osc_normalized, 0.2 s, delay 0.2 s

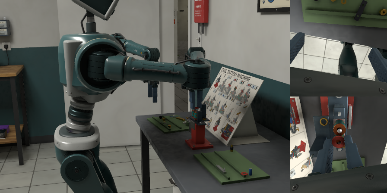R 435 -47 1013, 0 0 -100, -97 -23 0, 21. L 314 252 990, -1 0 -100, -1 -100 0, 110. Base. Camera -25 -1442 1379, 17 96 -22, 98 -18 -3

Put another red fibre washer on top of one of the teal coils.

[-0.011, 0.045, -0.009, 0.001, 0.000, -0.008, 0.70, 0.000, 0.000, 0.000, 0.000, 0.000, 0.000, -1.00, 0.000, 0.000, 0.000]
